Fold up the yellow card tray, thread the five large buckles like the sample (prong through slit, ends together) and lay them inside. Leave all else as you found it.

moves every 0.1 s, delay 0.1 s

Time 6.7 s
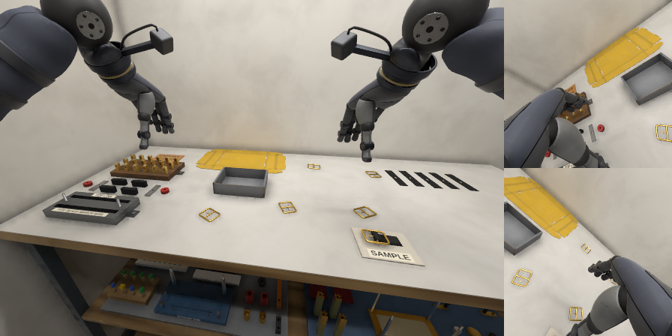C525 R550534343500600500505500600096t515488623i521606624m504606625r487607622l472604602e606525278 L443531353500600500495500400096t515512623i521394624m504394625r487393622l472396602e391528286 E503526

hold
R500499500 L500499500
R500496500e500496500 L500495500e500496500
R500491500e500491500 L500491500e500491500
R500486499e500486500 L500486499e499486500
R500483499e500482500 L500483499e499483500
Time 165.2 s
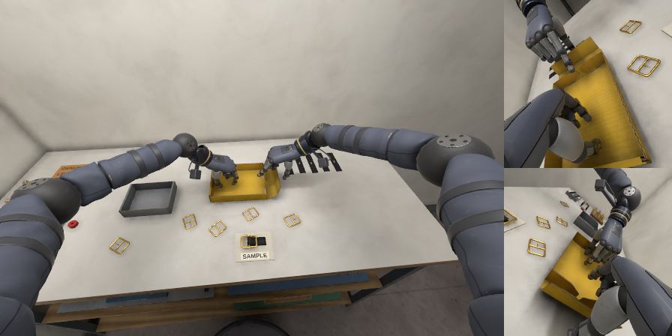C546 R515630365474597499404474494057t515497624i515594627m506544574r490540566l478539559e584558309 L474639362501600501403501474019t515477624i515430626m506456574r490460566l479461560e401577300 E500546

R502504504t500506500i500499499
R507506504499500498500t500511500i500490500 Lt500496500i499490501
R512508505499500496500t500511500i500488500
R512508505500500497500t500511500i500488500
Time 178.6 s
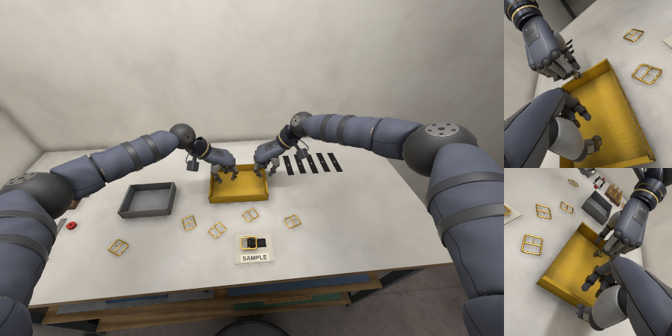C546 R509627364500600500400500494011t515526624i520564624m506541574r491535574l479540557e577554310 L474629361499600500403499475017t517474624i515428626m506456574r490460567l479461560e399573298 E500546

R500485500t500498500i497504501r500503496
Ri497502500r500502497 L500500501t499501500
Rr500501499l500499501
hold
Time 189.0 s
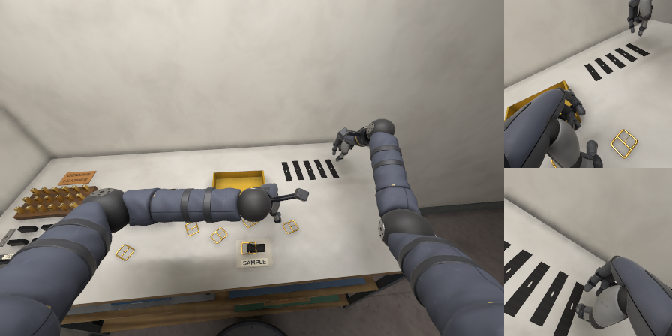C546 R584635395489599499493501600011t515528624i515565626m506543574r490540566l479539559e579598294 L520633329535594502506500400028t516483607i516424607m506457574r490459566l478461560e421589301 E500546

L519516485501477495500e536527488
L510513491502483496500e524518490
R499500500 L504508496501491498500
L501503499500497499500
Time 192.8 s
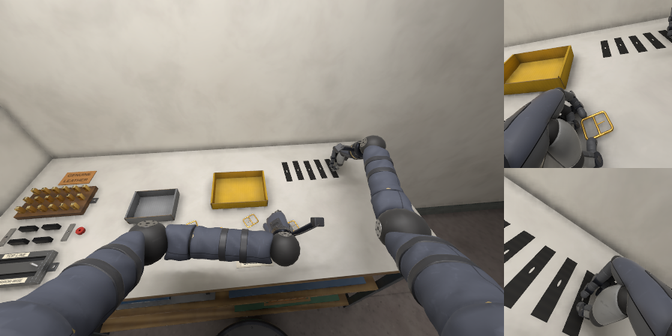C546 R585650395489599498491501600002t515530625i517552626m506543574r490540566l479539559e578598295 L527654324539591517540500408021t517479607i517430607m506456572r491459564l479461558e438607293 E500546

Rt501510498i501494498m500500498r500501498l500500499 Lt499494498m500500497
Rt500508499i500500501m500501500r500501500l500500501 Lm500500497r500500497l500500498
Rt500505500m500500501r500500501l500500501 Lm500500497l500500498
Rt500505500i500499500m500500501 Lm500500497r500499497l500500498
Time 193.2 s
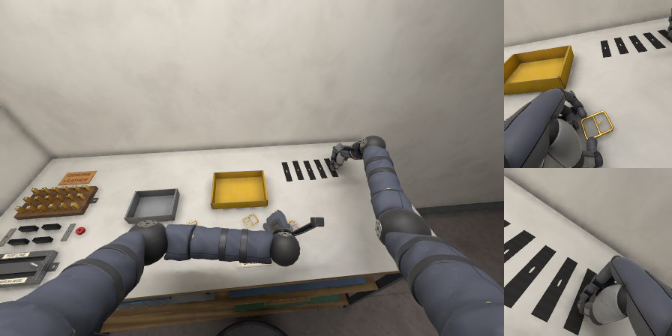C546 R585650395489599498491501600000t515535624i517547624m506543573r490541565l478539559e578598295 L527654324539591517540500408021t517479607i517430608m506456568r490460561l479461555e438607293 E500546

Rt500507500
Rt500508500i500499500 Lm500500497r500499498l500499499
R500504500t500506498i500497499l501500499
R500502500t501511496i502491497m500500498r500500498l501500498 Lm500499498r500499498l500499499
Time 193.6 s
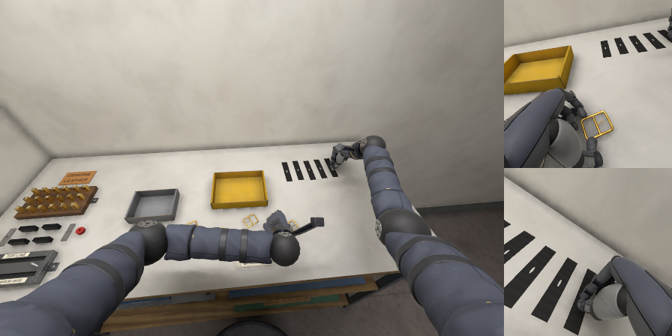C546 R585650395489599499491500600000t515536626i517549625m506543574r490540566l478539560e578598296 L527654324539591517540500408021t517478607i517430608m506456565r490459558l479461553e438607293 E500546

R501499500t501515495i502487495m500500497r500500497l501500497 L500501501
R501496501t501515495m500500497r500500497 L500499501
R500492501m500500497r500500497l501500497 L500496501r499499499l500499499
R500489500t502514495m500500497r500500497 L500492500t500495498i501507498
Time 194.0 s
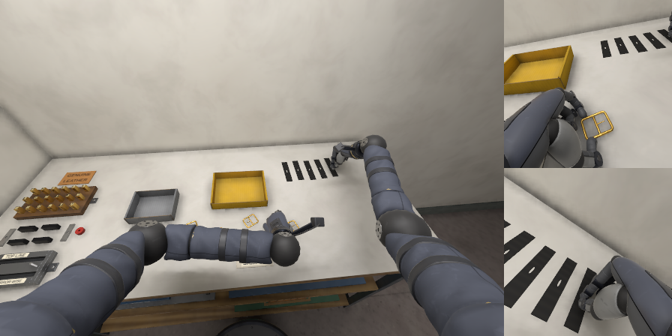C546 R585649395489599498491501600000t514538625i517548624m506544572r490540564l479539557e578598294 L527654324539591516540500408021t517478607i517430608m506455563r490458556l478460552e438607292 E500546

R500486499m500500497r500500497l500500498 L500488500t500497499i501505499l500499500
R500484499t501504499i500501500m500500497r500500497l500500498 L500485500t500498499m500500502r500500501l501500501
R500484500t501502499i500502501m500500499r500501499l500501500 L500482500r500501502l501500502e500492506
R500485500t501505498i500499499m500500502r500501502l500501502 L500479499i500504498m500500503r500501503e501491507
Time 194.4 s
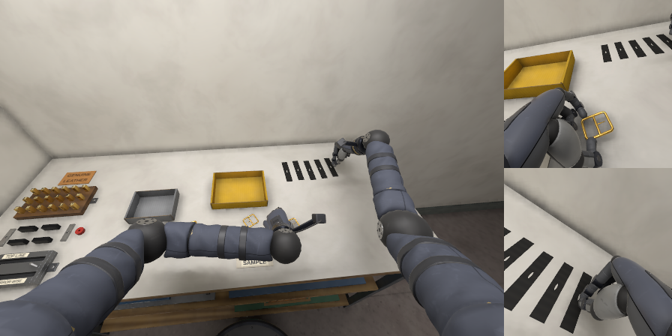C546 R585644395489599498491501600000t514539625i517549625m506544568r490540560l479539554e579598294 L527649324539591517540500408021t517478607i517430608m506455563r490457556l478459551e438606293 E500546

R499488500i501497499m500500502r499501502l500501501 L500482500l500500502e501493506
R499494500m500500501r499501500 L501491500
R500498500m500500499 L500497500
hold
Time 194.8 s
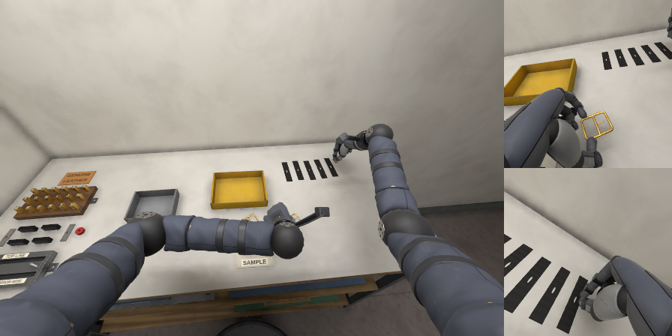C546 R585639395489599498491501600000t514539624i517551625m506544569r490541561l479540555e579598294 L527643324539591517540500408021t517478607i517430608m506455566r490458559l478459554e438603295 E500546

L500500500
R500498500t501503499i500498499
R500494501t501497500i499505501m500500502r500500502l500500501
R500491503t500490500i498513501m500500505l501498503
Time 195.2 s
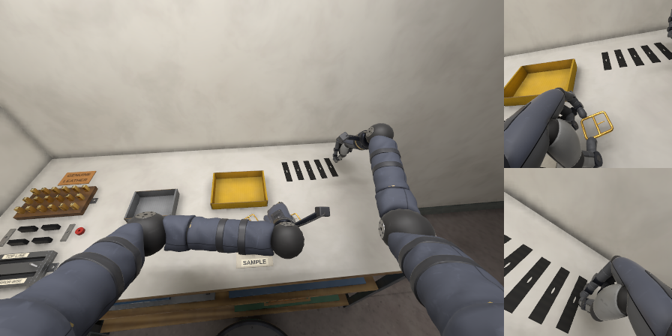C546 R585638395489599498491501600000t514539624i517551625m506544568r490541561l479540555e579598294 L527643324539591517540500408021t517478607i517430608m506455566r490458559l478459554e438603295 E500546

R499492504499500500500t500488500i498516500m500500506r500500502l500499504
R499494504i498511499r500500502l500499503
Rr500500502
Rr500500502
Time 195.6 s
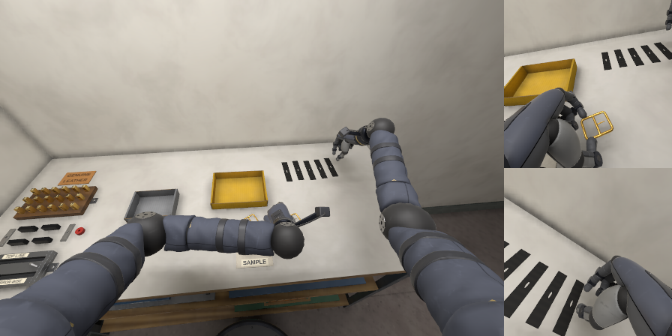C546 R585635396489599497491502600012t514528624i515566625m506544574r490541564l478539559e579595296 L527643324539591517540500408021t517478607i517430608m506455566r490458559l478459554e438603295 E500546

hold
Rr500499501
R500507500
R499522501t501501500
R499531502
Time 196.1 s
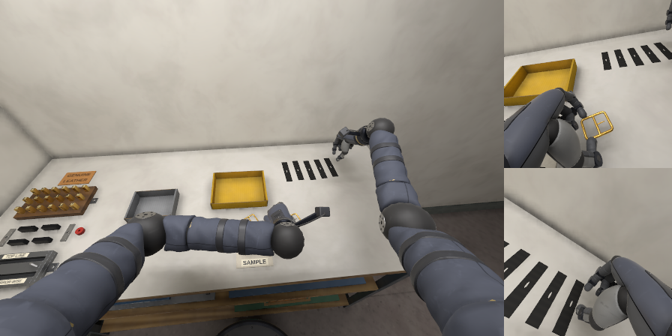C546 R585636396489599498491501600013t514527624i515566625m506544575r490540566l478539559e579595297 L527643324539591517540500408021t517478607i517430608m506455566r490458559l478459554e438603295 E500546

R500529501
R500521500
R500515500
R500511500
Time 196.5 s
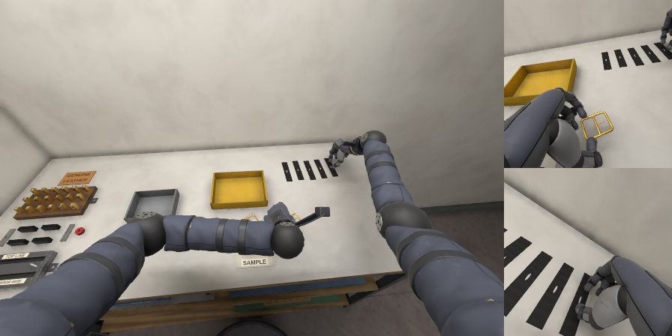C546 R584648397489599497491502600012t515528624i515566625m506544575r490540566l478539559e577595297 L527643324539591517540500408021t517478607i517430608m506455566r490458559l478459554e438603295 E500546

R500508500
R500508499i500502500
Rt500504499i500498499m500500499
Rt500509498i501493498m500500497r500500497l501501498
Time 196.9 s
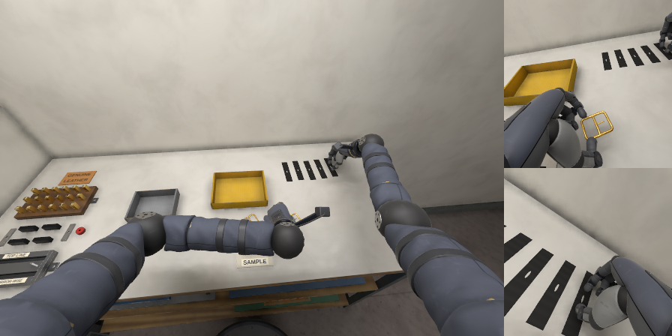C546 R585651398489599498491501600012t515527624i515566625m506544575r490540566l478539559e577594299 L527643324539591517540500408021t517478607i517430608m506455566r490458559l478459554e439603296 E500546

Rt500511498i501491498
Rm500500497r500500497l501501497
Rm500500497r500500497
R500508500t499491502i499508503m500500502r500500502l500500502
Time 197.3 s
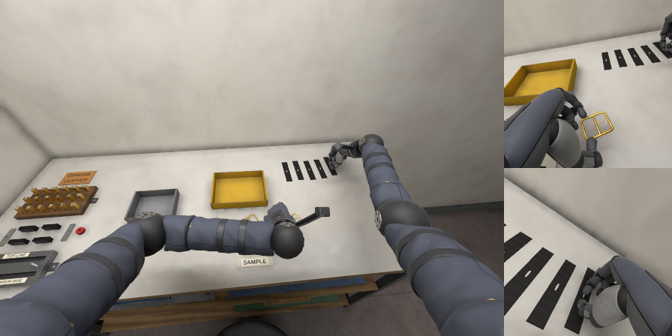C546 R585651397489599498491501600000t516535622i516558623m506544571r490540563l479540557e577594299 L527643324539591517540500408021t517478607i517430608m506455566r490458559l478459554e438603296 E500546

R500509500t499488503m500499503r500500502l500500502
Rt499487503i499508502r500500502
Rt498486503i498509502m500500502r500500502l500500501
Rt498486503i498510502
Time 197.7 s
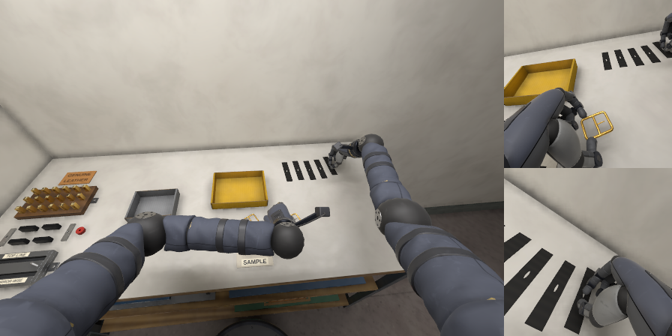C546 R585651398489599498491501600002t516534623i516559624m506543573r490540564l479540558e577593299 L527643324539591517540500408021t517478607i517430608m506455566r490458559l478459554e439603296 E500546

Rt498485502i498510502
R500510497t499492502i499506502l500499501
Rt499500501i500500501
Rt500501501i500499501
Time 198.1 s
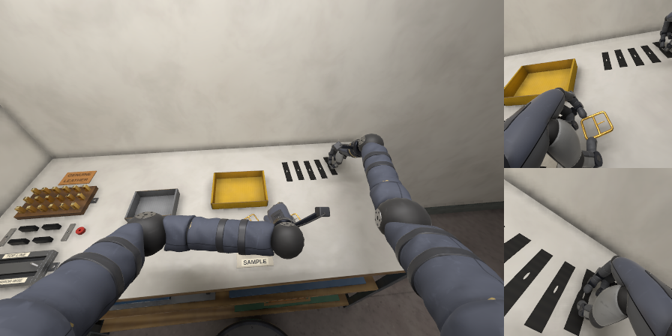C546 R585651398489599499491500600005t515532623i515562624m507543574r490540566l478539559e577593299 L527643324539591517540500408021t517478607i517430608m506455566r490458559l478459554e439603296 E500546

Rt499502501i500497501
Rt499503500i500496500
Rt500504500i501494500
Rt500505500i501493500
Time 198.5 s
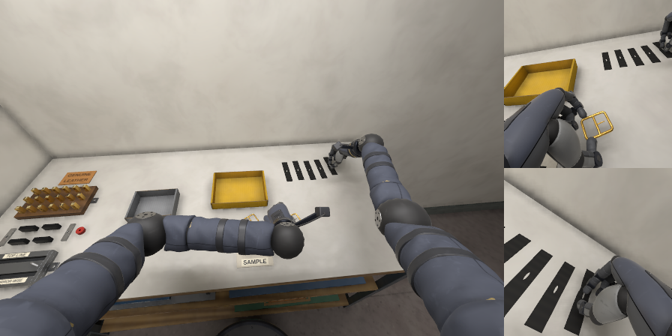C546 R585650398489599499491500600003t515534624i515561626m507543574r490540566l478539560e577593299 L527643324539591517540500408021t517478607i517430608m506455566r490458559l478459554e439603296 E500546

Ri500498499
Rt500504500i500500499
Rt500505500
hold
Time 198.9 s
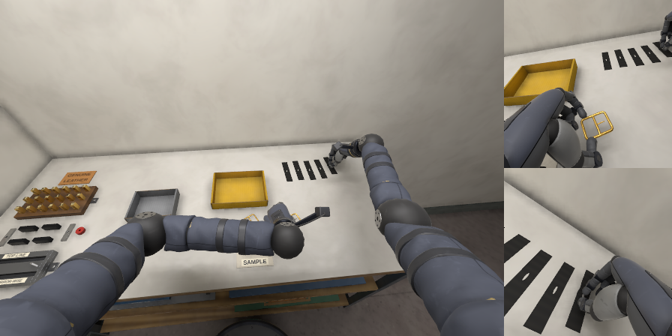C546 R585650398489599499491500600000t515539624i516559626m506543574r490540566l478539560e577593299 L527643324539591517540500408021t517478607i517430608m506455566r490458559l478459554e439603296 E500546

Rt499505500
Rt500503499i501496499
Rt500507497i501492498m500500498r500500498l501501498
R499511499t501511495i502488496m500500497r500500497 L500501502
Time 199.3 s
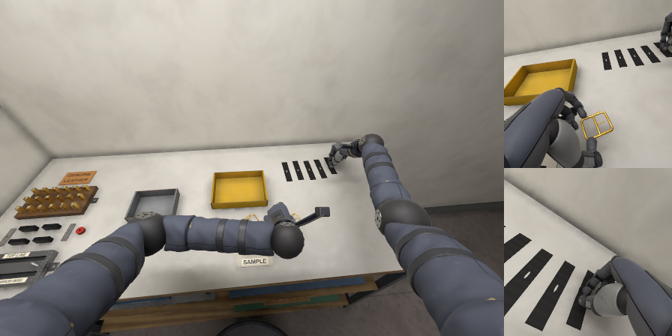C546 R585650398489599499491500600000t516542625i516559625m506543574r490540566l478539560e577593299 L527643324539591517540500408021t517478607i517430608m506455566r490458559l478459554e439603296 E500546

Rm500500497r500500497l501501497
Rm500500497r500500497
Rm500500497r500500497l501500498
Rm500500497r500500497l500500498
Rm500500497r500500497l500500498
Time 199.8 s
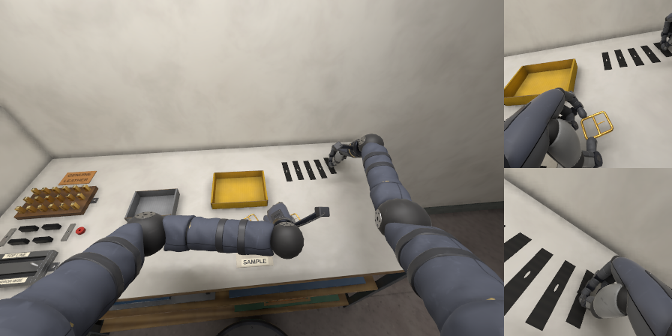C546 R585651398489599498491501600000t516543624i517555625m507543570r490540562l479540556e577593299 L527642324539591517540500408021t517478607i517430608m506455566r490458559l478459554e438603296 E500546

R499508499m500500497l500500498
R500505499m500500497r500501497l500501498 L501501502
R500502499m500500497l500501498
R500499498m500500497l500501498
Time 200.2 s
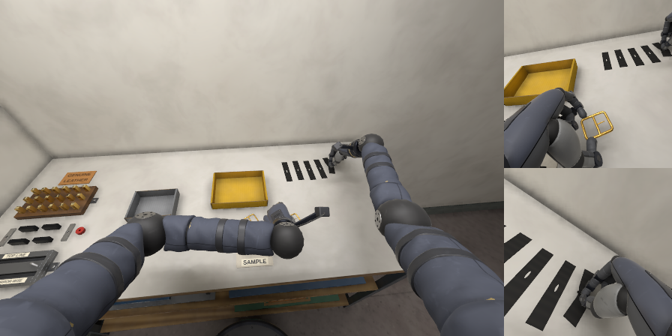C546 R585651398489599498491501600000t516545623i517554624m507544566r490540558l479540553e577594298 L527643324539591517540500408021t517478607i517430608m506455566r490458559l478459554e438603296 E500546

R500494498m500501498r500501499l500501498
R500489499t501509497
R500485500m500501499r499501499
R500484500t500498501i499502501m500499505r500500504l501498504
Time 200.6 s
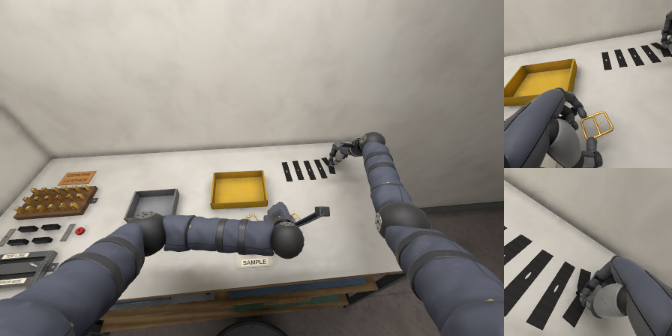C546 R584648397489599498491501600000t515544623i517555624m507544563r490541557l478542551e577595297 L527643324539591517540500408021t517478607i517430608m506455566r490458559l478459554e438603295 E500546

R500489500t500502501i500499501m499499511r500499510l501497509
Rt500500501i500498501
Ri500495500m500500506
R500499500t500503499i500496499r500500501
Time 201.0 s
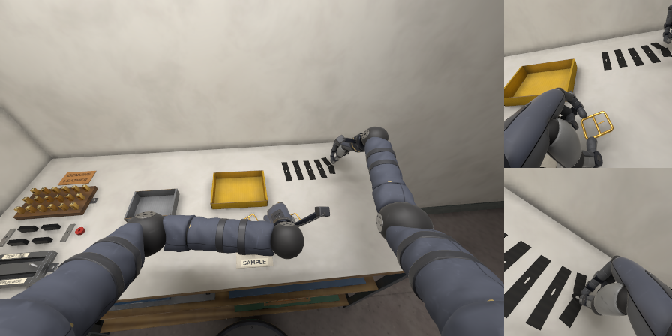C546 R584644397489599497491502600000t515543625i516556626m506543573r490540565l479539559e578595297 L527643324539591517540500408021t517478607i517430608m506455566r490458559l478459554e438603295 E500546

R500493500t501507497i501492497m500500499r500500499l500501499
R500488500t501504498i501495498m500500497r500500497l500500498
R500491500t501505498i501494498l500500497
Rm500500497r500500497l501500497
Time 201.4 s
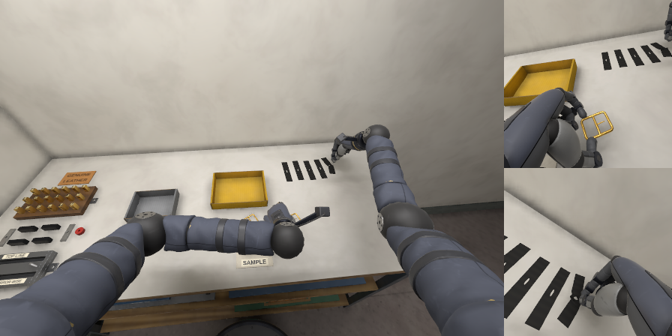C546 R585641397489599498491501600000t515543625i516554626m506543573r490541565l479539559e578595297 L527643324539591517540500408021t517478607i517430608m506455566r490458559l478459554e438603295 E500546

R499499500m500500497
Rr500501498l500501498
R499501500500499500500t501504498i501496498l500501499
R497506501500496500500t500500499i500500499m500500501r500500501l500500501
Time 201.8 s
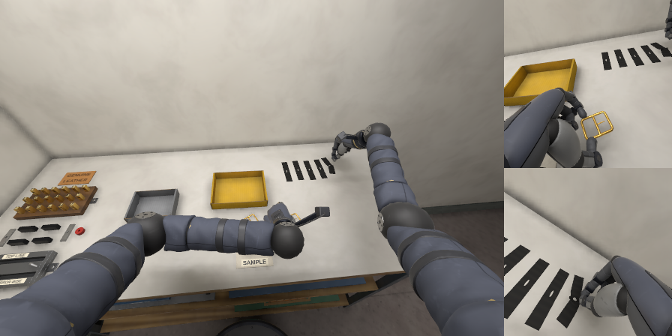C546 R584640397489599497491502600000t515543625i516554626m506543569r490541562l479540556e578595297 L527643324539591517540500408021t517478607i517430608m506455566r490458559l478459554e438603295 E500546

R494510503499494500500t500492500i499507500m500500503r500499503l500499502
R495510502499495500500t500487500i499511500m500500502r500499504l500499504
R498506501t500488500m500500502
Ri499506500m500500502r500500502
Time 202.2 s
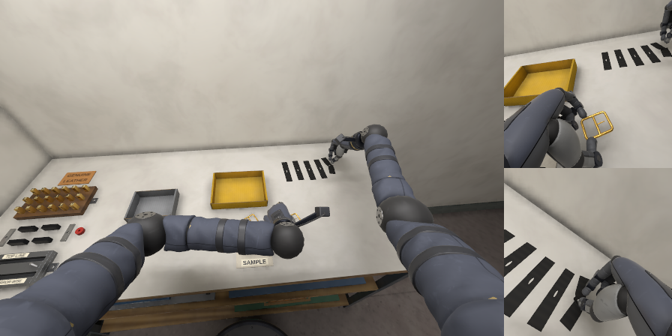C546 R583644398489599496484502599001t515536624i516559625m506543571r490540564l478539558e577592299 L527643324539591517540500408021t517478607i517430608m506455566r490458559l478459554e438603295 E500546

Rm500500502
Rm500500502
hold
hold
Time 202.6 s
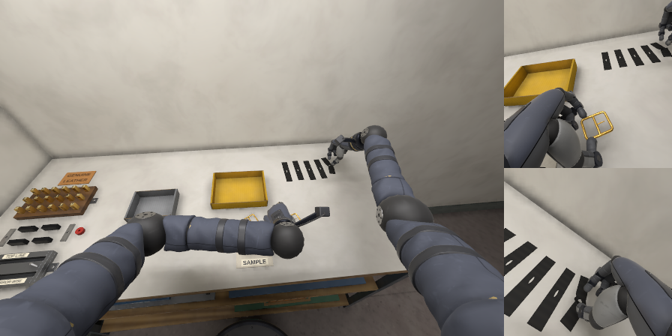C546 R583644398489599496484502599011t515529624i515565625m506543574r490540566l478539559e577591299 L527643324539591517540500408021t517478607i517430608m506455566r490458559l478459554e438603295 E500546

hold
R501508500
R501515500
R500514500
R499510500
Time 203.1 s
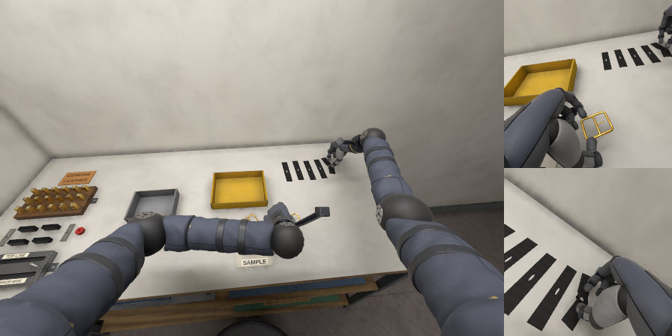C546 R583648398489599496484503599011t515529624i515565625m506543574r490540566l479539559e577591300 L527643324539591517540500408021t517478607i517430608m506455566r490458559l478459554e438603295 E500546

R499507500
R500505500
hold
R500504499
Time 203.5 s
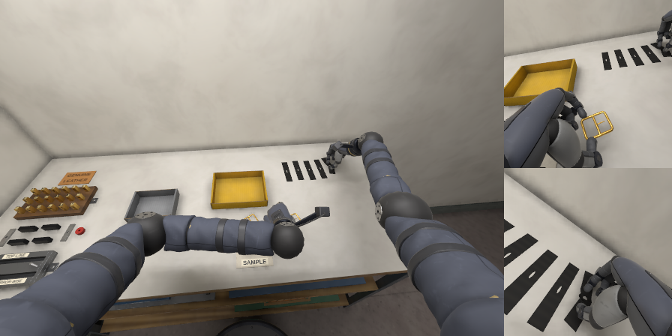C546 R583650398489599496484502599010t515529624i515564625m506543574r490540566l479539559e577590301 L527643324539591517540500408021t517478607i517430608m506455566r490458559l478459554e438603296 E500546

Ri500500501
hold
R500500500500500500500t501505499i501497499m500500499r500500499l500500499
R500501500t501511498i501492498m500500497r500500497l501500497
Rt501512497i501490497
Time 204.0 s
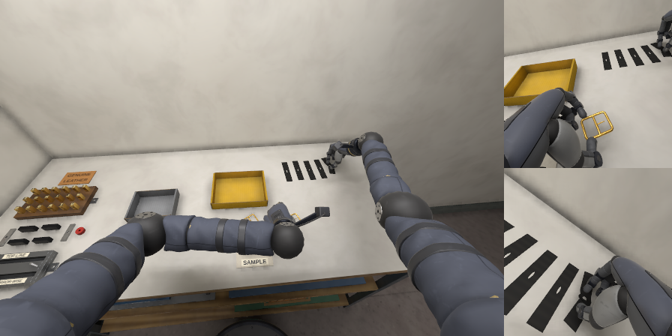C546 R583650398489599497484501599009t515530624i516563625m506543574r490540566l478539559e577590301 L527643324539591517540500408021t517478607i517430608m506455566r490458559l478459554e438603296 E500546

Rm500500497r500500497l501501497
Ri500496499m500500497r500500497
Rt500502500m500500497l500500498
Rt500502500i500498499m500500497r500500497l500500498
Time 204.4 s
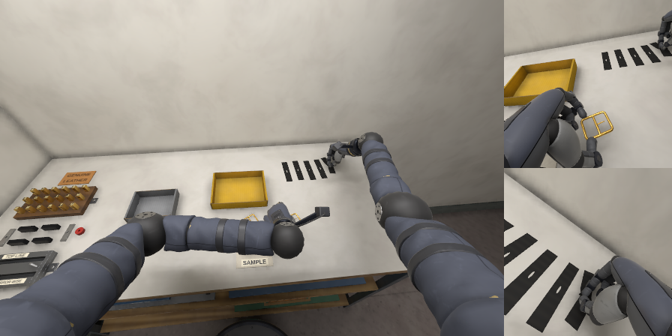C546 R583651398489599497484502599000t516541621i517554623m507543570r491540562l479540556e576590300 L527643324539591517540500408021t517478607i517430608m506455566r490458559l478459554e438603295 E500546

hold
Rt500496501i500504501m500500499r499500499
Rt499481503i498518503m500500502r499500503l500500503
Rt499469503i498529503m500501504r500499504l500499503
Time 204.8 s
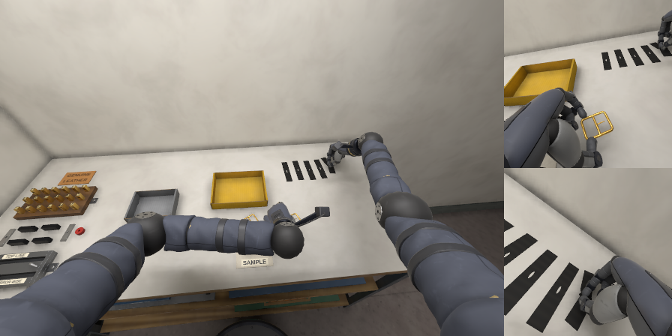C546 R583651398489599497484502599000t516539622i517556623m507544567r490540559l479540554e576590300 L527643324539591517540500408021t517478607i517430608m506455566r490458559l478459554e438603295 E500546

Rt500472501i499527501m500501504
Rt500483500i500522500m500501503r500500502l500500502
Ri500514499m500499503r500500502l500500502
Ri500509499
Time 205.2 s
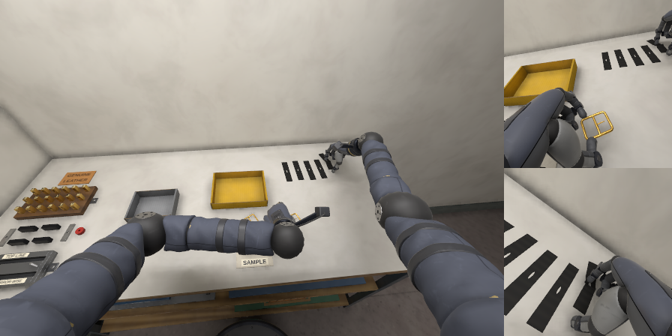C546 R583650398489599497484501599043t515508625i515588625m507545572r490539563l478539557e576590300 L527643324539591517540500408021t517478607i517430608m506455566r490458559l478459554e438603295 E500546

Rr500500502l501500502
R500500500i500501500r500501501
Ri500499500r500501501
Ri500497500
Ri500496500
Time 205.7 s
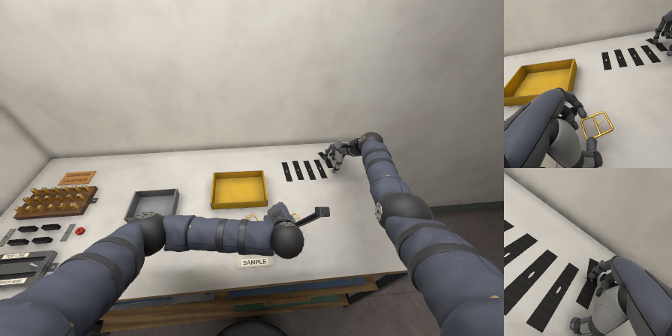C546 R583650398489599497484502599046t515507625i515593625m507543574r490540566l479539560e576590300 L527643324539591517540500408021t517478607i517430608m506455566r490458559l478459554e438603295 E500546

Ri500496501
Ri500496501
Ri500496501
R499501498499500500500i500496500
R499501497
